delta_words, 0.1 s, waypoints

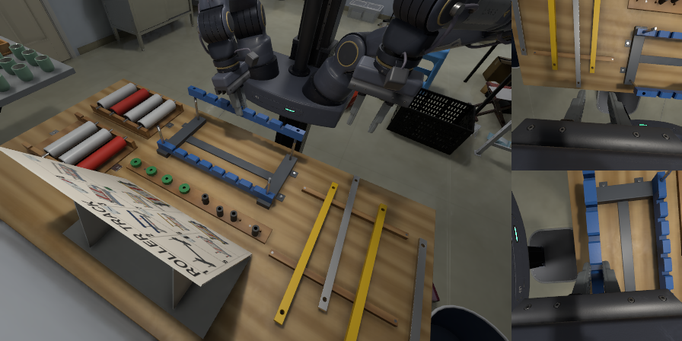R -14 436 589, 30 94 -17, -49 0 -87, 18. L 251 312 400, 0 100 0, -88 -1 48, 36. Camera 1372, 5 77 63, 100 -7 0

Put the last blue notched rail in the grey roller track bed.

R left 1 down 3 ccw 1 close 18 L right 0
